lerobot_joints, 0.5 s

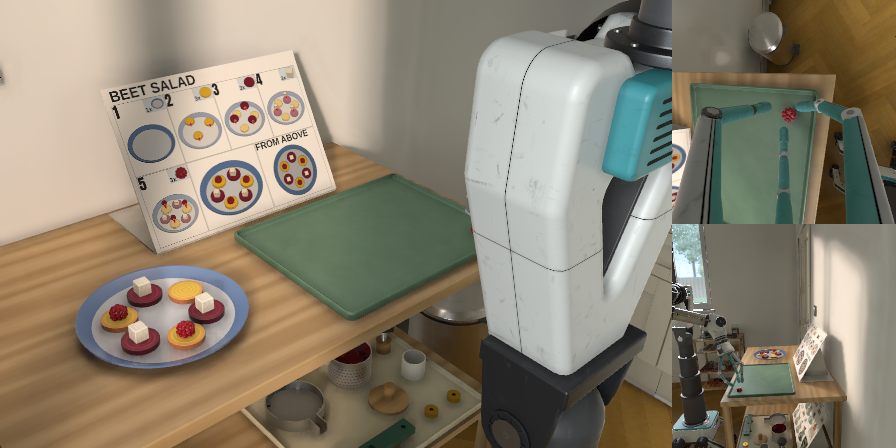R joints 53 86 -74 109 -121 61 60, 455 -494 65, 32 -21 -92, -82 43 -38, 43, tips 0 -29 199, 24 14 199, -24 14 199. Torso joints 473. Base. Camera -251 497 686, 65 -58 -49, -65 -76 2
{"j1.pos": 53.5, "j2.pos": 86.3, "j3.pos": -73.6, "j4.pos": 108.7, "j5.pos": -120.9, "j6.pos": 60.7, "j7.pos": 60.5, "grip.pos": 25, "thumb_x.pos": 0.0, "thumb_y.pos": -28.6, "thumb_z.pos": 199.5, "index_x.pos": 23.9, "index_y.pos": 13.5, "index_z.pos": 199.0, "middle_x.pos": -23.8, "middle_y.pos": 13.7, "middle_z.pos": 199.2, "t1.pos": 472.5, "forward.pos": 0.0, "left.pos": 0.0, "turn_left.pos": 0.0}

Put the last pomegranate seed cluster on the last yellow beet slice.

{"j1.pos": 53.3, "j2.pos": 85.9, "j3.pos": -73.2, "j4.pos": 109.9, "j5.pos": -121.7, "j6.pos": 61.7, "j7.pos": 67.1, "grip.pos": 26, "thumb_x.pos": 0.0, "thumb_y.pos": -29.3, "thumb_z.pos": 199.7, "index_x.pos": 25.1, "index_y.pos": 14.3, "index_z.pos": 199.3, "middle_x.pos": -25.8, "middle_y.pos": 15.1, "middle_z.pos": 199.5, "t1.pos": 472.5, "forward.pos": -0.1, "left.pos": 0.0, "turn_left.pos": 0.0}
